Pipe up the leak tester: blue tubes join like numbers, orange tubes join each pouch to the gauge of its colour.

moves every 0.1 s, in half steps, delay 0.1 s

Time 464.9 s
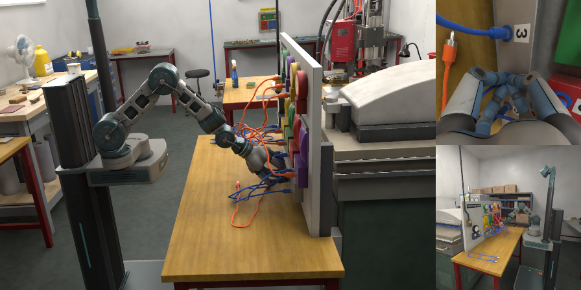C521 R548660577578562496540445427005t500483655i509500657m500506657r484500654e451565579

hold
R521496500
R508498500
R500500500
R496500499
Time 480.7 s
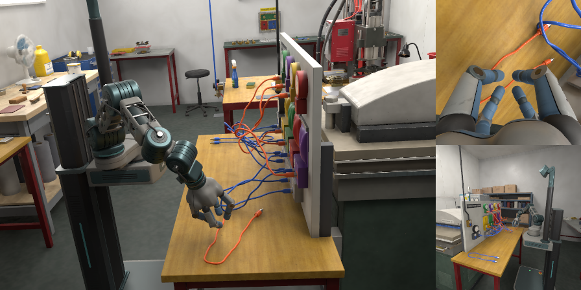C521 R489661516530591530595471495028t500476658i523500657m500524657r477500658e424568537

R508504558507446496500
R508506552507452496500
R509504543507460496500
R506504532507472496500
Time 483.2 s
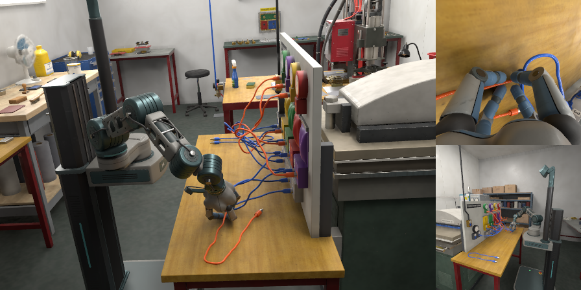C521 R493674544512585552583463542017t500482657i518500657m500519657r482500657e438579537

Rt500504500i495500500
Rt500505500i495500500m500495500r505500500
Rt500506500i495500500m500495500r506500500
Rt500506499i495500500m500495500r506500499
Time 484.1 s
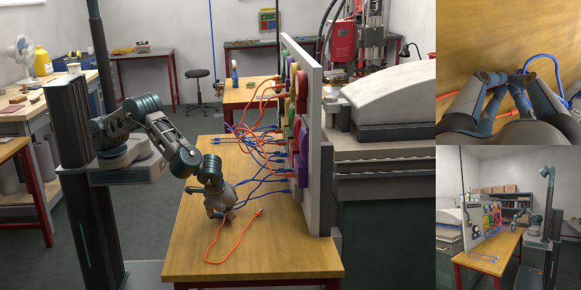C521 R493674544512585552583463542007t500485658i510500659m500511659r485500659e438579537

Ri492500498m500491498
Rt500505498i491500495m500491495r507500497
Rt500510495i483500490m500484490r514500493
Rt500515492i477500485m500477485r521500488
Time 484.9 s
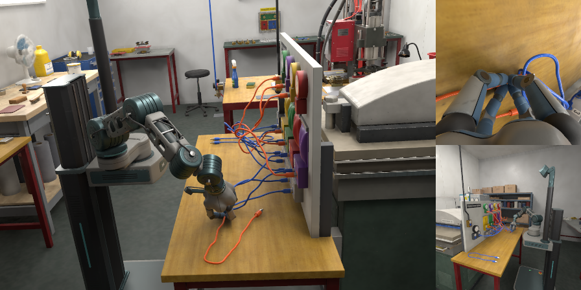C521 R493674544512585552583463541004t500487657i509500660m500510660r487500658e438579537

R500504500
R500504500i485500492m500486493r511500495
Rt500509496i483500491m500484491r513500494
R500506500t500510495i481500489m500482490r515500492
Rt500511494i479500488m500480488r516500491
Rt500512494i477500487m500478487r518500490
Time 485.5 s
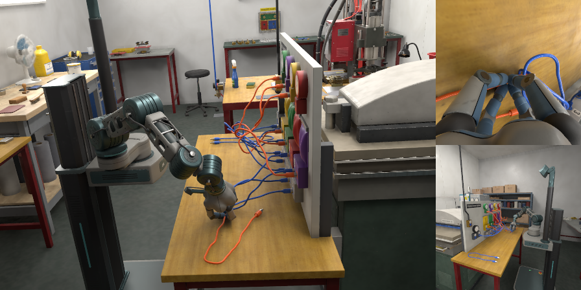C521 R493674544512585552583462542004t500487658i509500660m500510660r487500658e438579537

Rt500513493i475500485m500476486r520500489
hold
hold
R498496492
R495488483
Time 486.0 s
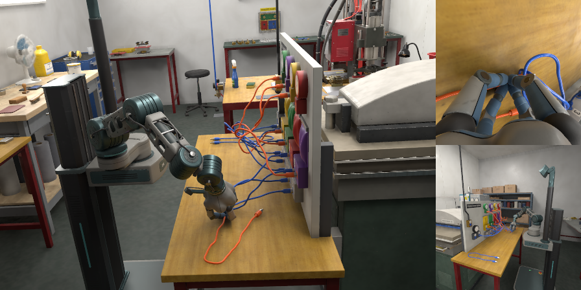C521 R493674544512585552583462542004t500487657i509500660m500510660r487500658e438579537

R492486469500498500500t500511494i478500487m500479487r517500490
R488488460t500508496i484500491m500485491r511500494
R484496457500496500500t500506497i486500492m500487493r509500495
R481502458
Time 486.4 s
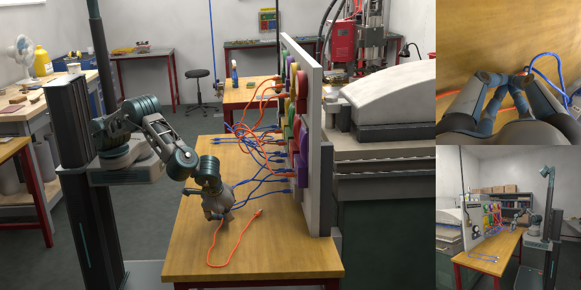C521 R491672536512585552582462543004t500487658i509500660m500510660r487500658e437580533

R474508464500494500500
R470510470500490500500
R473512479498490501500
R479510488498494501500
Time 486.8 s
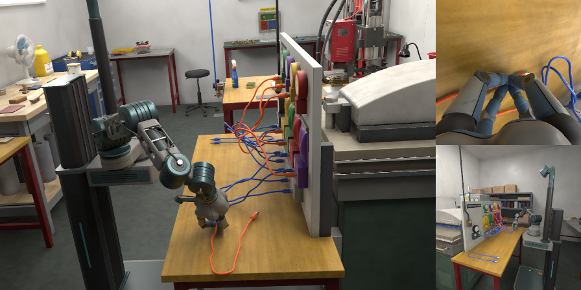C521 R486674530509585553580462547004t500487658i509500660m500510659r487500658e436583530

R488506495500496500500r510500495e492512496
hold
Rt500508496i484500491m500485492r512500494
Rt500509496i482500490m500483491r514500493
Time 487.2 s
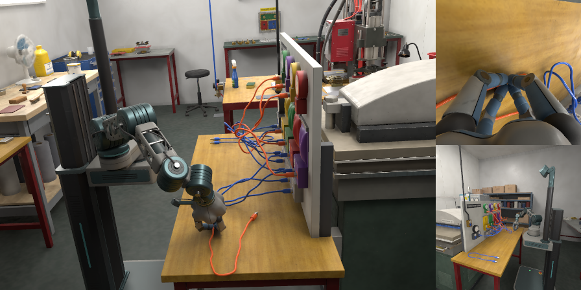C521 R484674528508585553579462549004t500487658i509500660m500510659r487500658e434585529

R500500500500500500500t500510495i480500489m500481489r515500492
hold
hold
hold
hold
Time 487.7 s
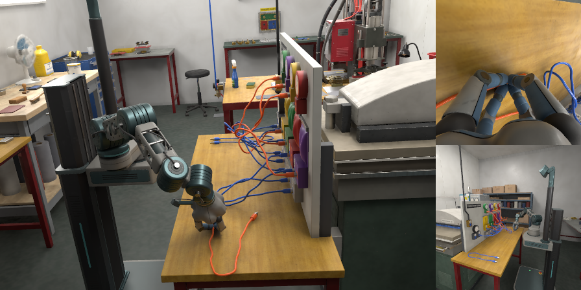C521 R484674528508585553578462549004t500487658i509500660m500510659r487500658e434585529

Rt500506496i487500491m500487492r510500494
Rt500496499i502500496m500502496r498500498
R500502500t500487500i516500498m500515498r488500500
Rt500486500i518500498m500518498r486500500
Rt500486501i516500500m500515500r485500501
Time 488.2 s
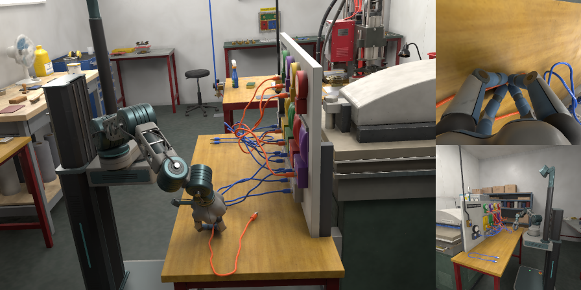C521 R484674529508585553578462549010t500484656i512500657m500513657r484500657e434585529

Rt500487502i508500500r486500501
Rt500488503r487500502
R498504501501502502500t500489503m500501500r488500502
Rt500495501i496500498m500496498r497500501
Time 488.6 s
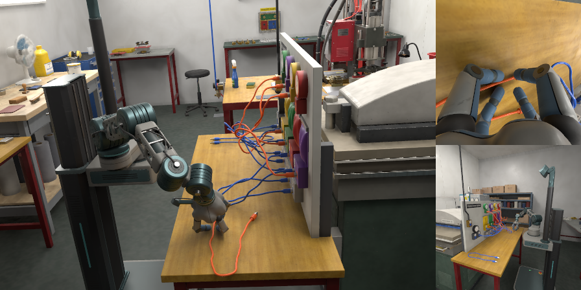C521 R484674529508585552578462549033t500475655i527500657m500528657r475500655e434584529

R498504501t500505499i486500495m500486495r510500497
R497502499t500514495i475500488m500475488r523500491
R498496501t500522489i467500479m500467480r534500481
R502488506504500499500t500494503i511500504m500511504r492500504
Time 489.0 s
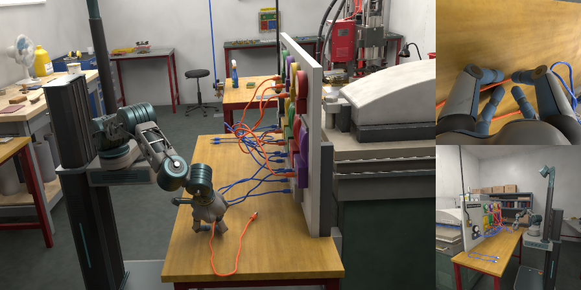C521 R484674528508585552579463548019t500478654i516500653m500517653r481500653e434584529

R504480511508502498500r483500508
R504476520516506497500
R505470528522508495500
R506470532524510495500
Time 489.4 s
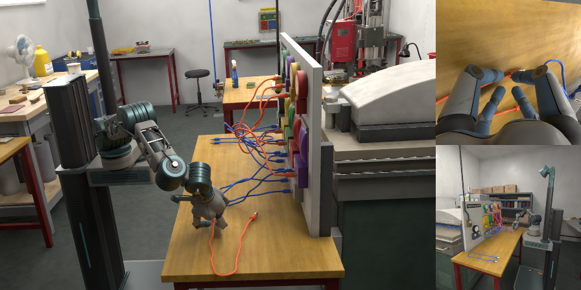C521 R484670531510581557580459545031t500474657i524500656m500524656r476500656e435583528

R506474532524510495500
R505482528522508495500
R502488520518506497500e510504486
R502494512510502499500
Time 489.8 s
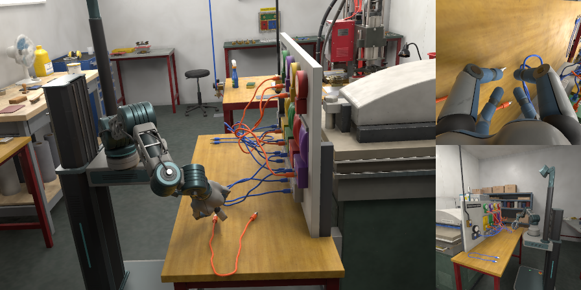C521 R485664538517571568580450532036t500473657i527500657m500527657r473500657e435583525

hold
hold
hold
R500512500500498500500t500498500i503500500m500502500r497500500
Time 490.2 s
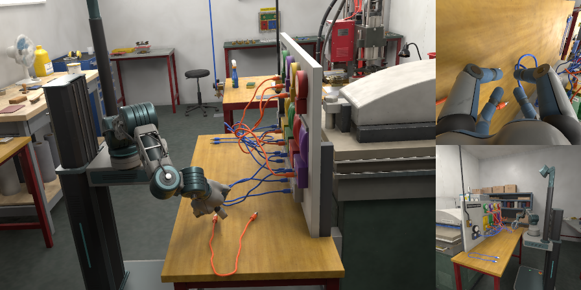C521 R486663539518568571581448529036t500473657i527500657m500527657r473500657e437583524

R497524499500494500500
R496530499500492500500r498500500e515518493
R496532499500490500500e517518495
R496530499500490500500
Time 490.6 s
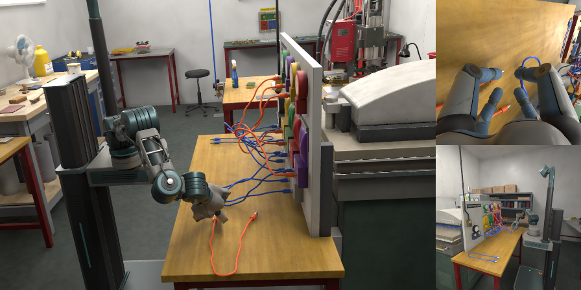C521 R485668539516568572579448532039t500471657i529500657m500529657r471500657e438586523

R497524499500492500500
R499514498
hold
hold
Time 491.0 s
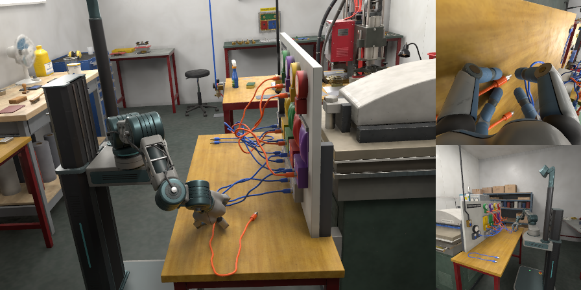C521 R484672539512567573577448536039t500471657i530500657m500529657r471500657e441590522

R500504500500494500500
R501504502498488501500t500507498i488500496m500489496r511500496
R503506501t500519491i470500485m500471485r529500485
R503506501500496500500t500530482i455500469m500456469r544500469e509498503
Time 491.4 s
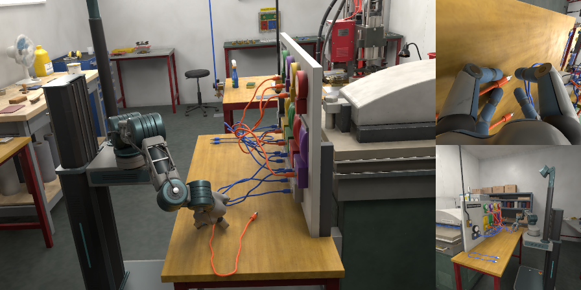C521 R484673539508568573576448540031t500475656i525500656m500525656r476500656e443591523

R500504500t500529482i460500469m500460469r540500469e507494502
R500506500t500520488i479500485m500478485r530500478e505492503
R500506500t500515493i486500492m500486492r523500485e501498502
Rt500514494i488500493m500487493r522500487
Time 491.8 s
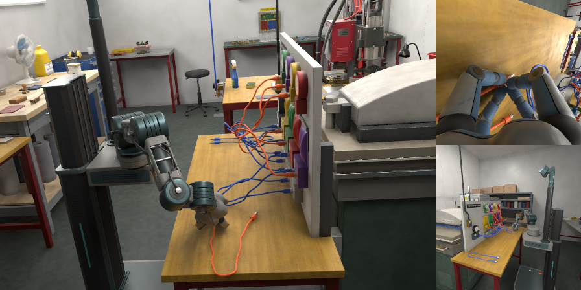C521 R484674539508568573575448541008t500482652i508500648m500509648r485500652e444590523

Rt500517491i482500488m500482488r527500482
Rt500520488i478500483m500477483r531500477
Rt500523485i474500478m500473478r535500472
Rt500526483i470500474m500470474r538500467
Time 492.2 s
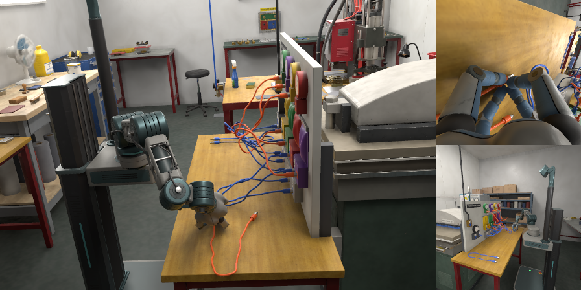C521 R484674539507568573575448541008t500482653i509500649m500509649r485500653e444590523

hold
R500504500i471500474
hold
R501502502
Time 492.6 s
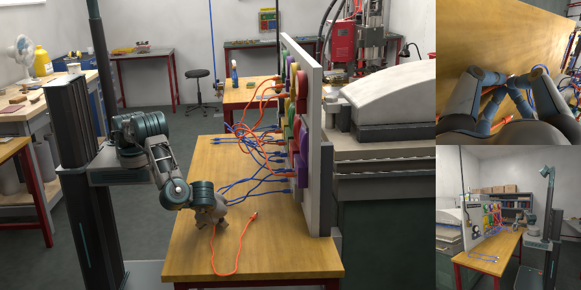C521 R484674539507568573575448541007t500482653i508500649m500508649r485500653e444590523

hold
hold
hold
hold
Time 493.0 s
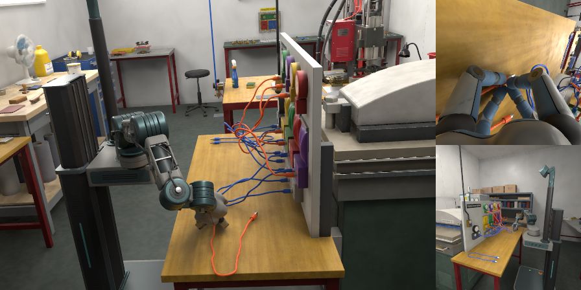C521 R484673539507568573575448541007t500482653i508500649m500508649r485500653e444590523

hold
R500502500m500471475
R500500500t500520489i479500484m500479484r530500478
Rt500505498i498500499m500498499r510500494
R501498502t500493504i516500508m500516508r491500504
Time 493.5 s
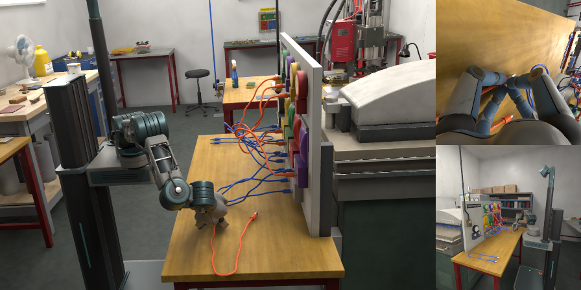C521 R484673539507568573575448541008t500482653i508500649m500508649r485500653e444590523

R500496500t500491505i518500508m500518508r488500505
Rt500490505r486500506
Rt500492503r487500504
Rt500497501r496500501
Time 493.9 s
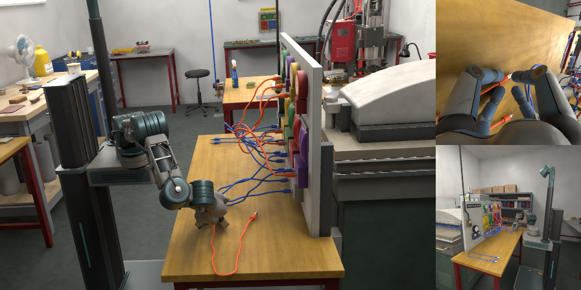C521 R484673539507568573575448540030t500474657i523500656m500524656r476500657e444589523

hold
hold
R498502501498502501500t500497500i501500500m500501500r497500500
R494504502496502499500t500505500i494500500m500495500r505500500
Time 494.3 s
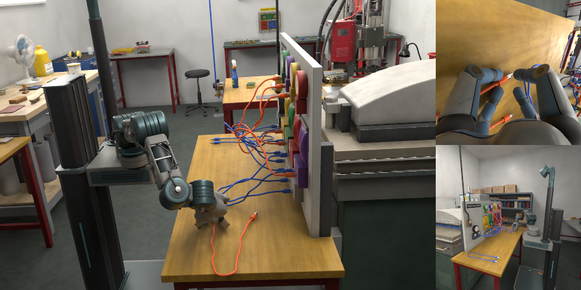C521 R484673539507568573575448540034t500473658i526500657m500527657r473500657e444589523

R494506502t500511500i488500500m500489500r511500500
R496506501m500488500
R501506502t500504498i493500497m500493497r506500497
R501508502t500515489i478500485m500478485r524500484
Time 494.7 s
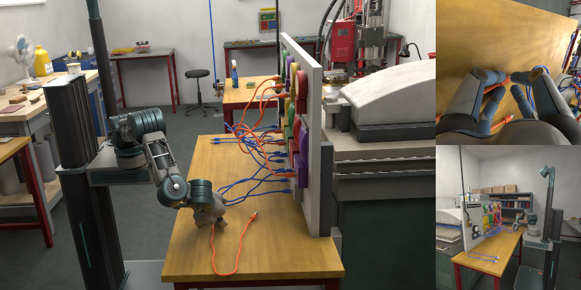C521 R483673539508569572575448541019t500480659i517500658m500517657r479500658e442587523

Rt500527479i464500468m500464469r540500467
Rt500532476i462500463m500462464r546500460
Rt500530478i467500468m500467469
Rt500529480i468500470r544500462
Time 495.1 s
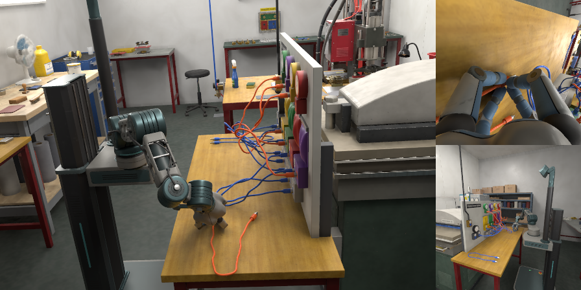C521 R484674539508569572575448541008t500482654i508500650m500509650r481500655e442588523

Rm500468470
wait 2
R500500500
R500498500
hold
Rt500525484i473500477m500472477r540500469
Rt500520488i479500483m500478483r534500476
Rt500515492i485500490m500485490r527500483
Rt500511495i491500494m500491494r521500488
R500496500500502500500t500511495r520500488
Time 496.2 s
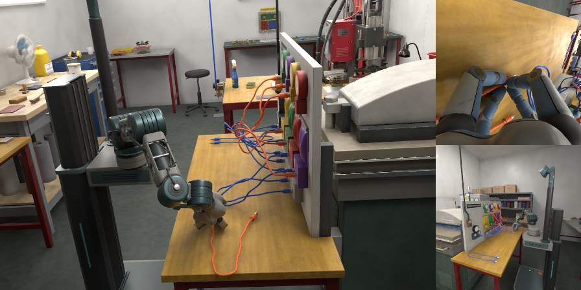C521 R484674539508569572575449541009t500481655i508500651m500509651r481500655e442587523

R495484497499508503500t500511495i492500495m500492495r519500489
R491468490497516503500t500510496i493500496m500492496r518500490
R485450486493528504500m500493496
R483440484490540507500i494500496r517500490
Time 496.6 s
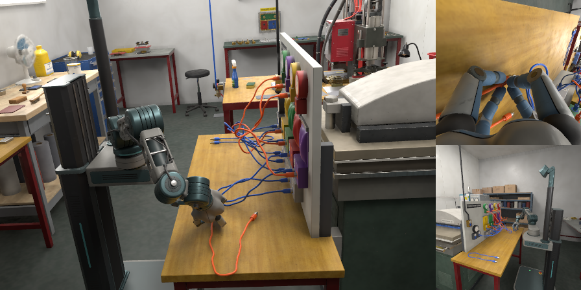C521 R483671538512570570578450537011t500480655i509500651m500510651r480500656e439583524

R483440484488548510500t500510495m500494496r517500491
R486444488487550512500t500512494i490500494m500490494r521500488
R486452490487552510500t500511495i492500495m500492495r519500490
R487458493486552509500t500513493i488500493m500488493r523500487
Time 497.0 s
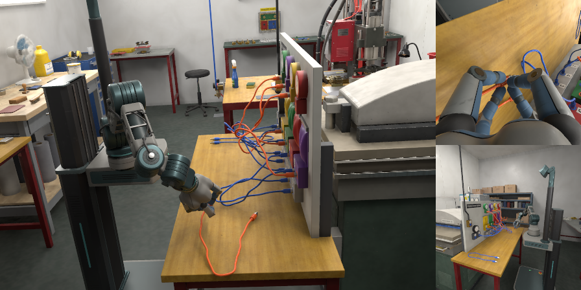C521 R480659535528577558590458513011t500480656i510500651m500510651r480500656e428565533

R487462493490554507500t500516492i485500490m500485490r526500484
R491466497491554505500t500513493i489500493m500489493r522500487
R491468497490554501500t500515492i485500490m500485490r526500484
R491470499491554499500t500518490i482500487m500482487r530500480
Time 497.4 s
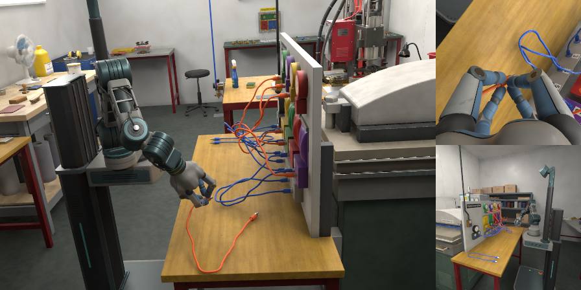C521 R478651533542583537591462480010t500481655i509500651m500510651r480500655e417551547

R496470499494556495500t500520488i479500484m500478484r533500477
R501472502498554492500t500523486i476500481m500476481r536500474
R504474507498552488500e460480567
R512476513499552484500t500522487e459486563
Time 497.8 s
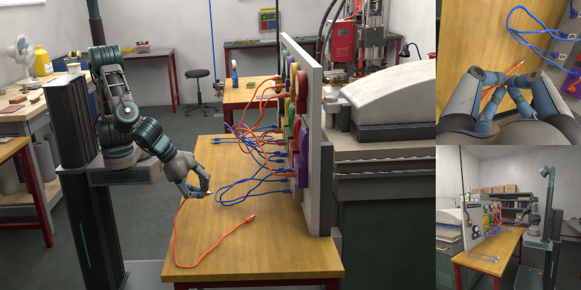C521 R477645532555582513575458448009t500482655i508500650m500509651r481500655e410543562

R531476524502550479500e467490556
R552478538503544476500e480494542
R570488551504526480500e502498520
R584498560504508486500e527502498
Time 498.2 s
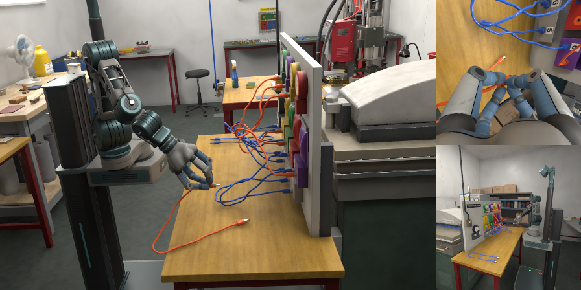C521 R484640536567573491545450426009t500482655i508500650m500509651r481500655e403541574

R592508561504494492500e547506483
R592512561501486496500e559510480
R592512559499482496500e564516484
R594512559499482498500e572518490
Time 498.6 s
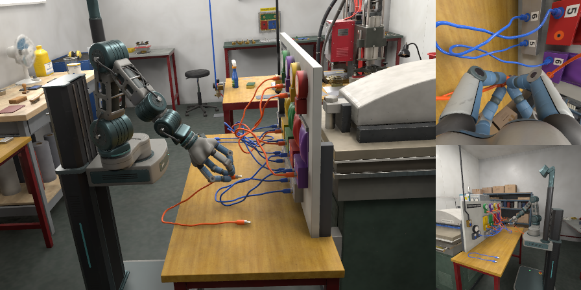C521 R502640549572569493542449425009t500482655i508500650m500509651r481500655e411542572

R598512553499484498500
R600508546499490498500
R601498534499500498500
R597486522499506498500
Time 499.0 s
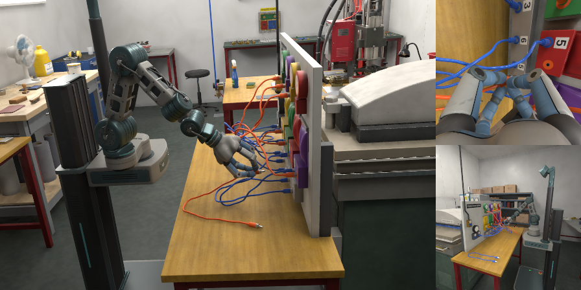C521 R523643560574568501549448430009t500482655i508500650m500509651r481500655e428546571

R578468509499508498500t500524485i476500481m500475481r536500474
R553454502500508500500
R530452501
R515464502
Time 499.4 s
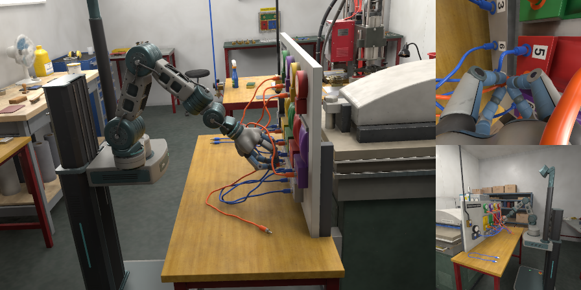C521 R539637563574567498545448428008t500482655i508500650m500509651r481500655e437546574

R506480500
hold
hold
hold
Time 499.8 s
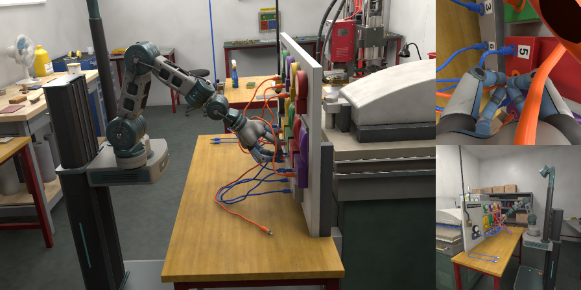C521 R541632563574567497545448427008t500482655i508500650m500509651r481500655e436546574

Rt500527483i471500476m500471476r541500468
R504500499499500503500t500530479i468500471m500467471r544500463
R508500500497498505500i467500470m500467470r545500462
R510500499499498504500t500530479r545500461
R510500499t500530479m500467470
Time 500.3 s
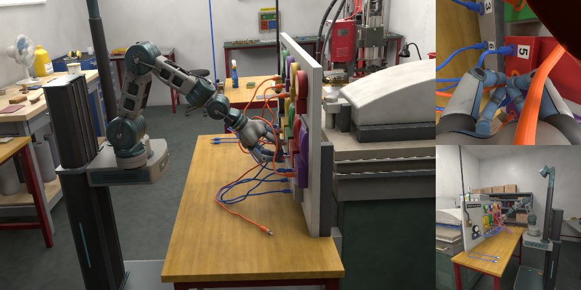C521 R542632563573568497546448428007t500482654i507500650m500509650r481500655e437546574

R511500501
R509500501
R511500501498500501500
R515500502
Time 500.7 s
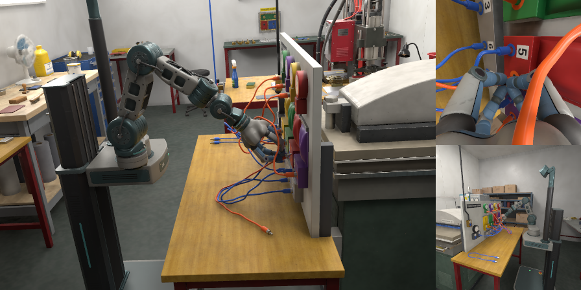C521 R543632562572569498546449428006t500484654i507500650m500509650r484500654e438546574

R519500500
R521498500
hold
hold
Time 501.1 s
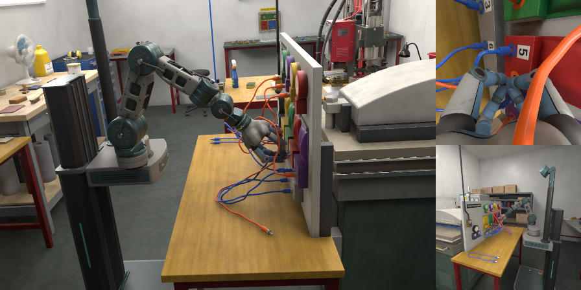C521 R544633562572570498547449428006t500484654i507500650m500509650r484500654e440546574

R515498500
R510498499
R506500498
R502500499
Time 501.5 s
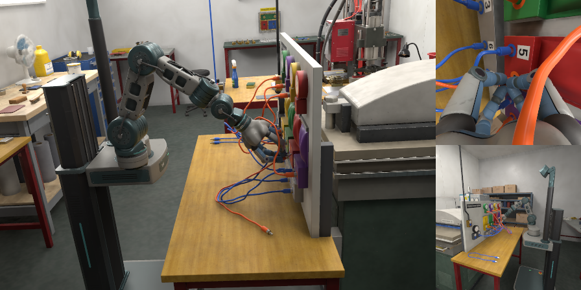C521 R544633562572569497547449428006t500484654i507500650m500509650r484500654e439546574

R502502499
hold
hold
hold
hold
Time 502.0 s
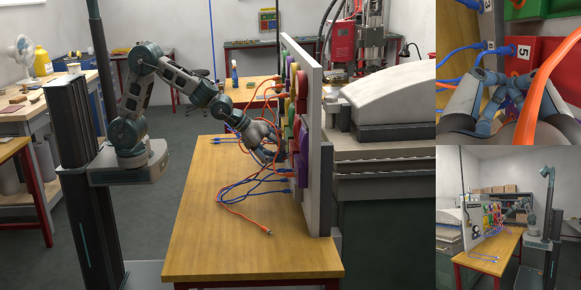C521 R544633562572569497546449428006t500484654i507500650m500509650r484500654e439546574

hold
hold
hold
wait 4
R498500501
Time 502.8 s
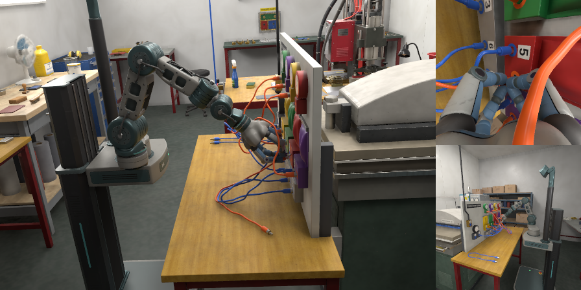C521 R544633562572569497547449428006t500484654i507500650m500509650r484500654e439546574

R494500500501500502500
R494504500500500508500
R497504499500500515500
R500504500500500521500
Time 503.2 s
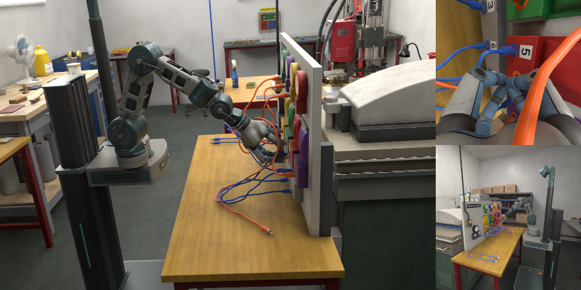C521 R543634562570571498548450428006t500484654i507500650m500509650r484500654e439546574

R502504499501500523500
R502504499500500521500
R504504501501500516500
R506502500499500511500
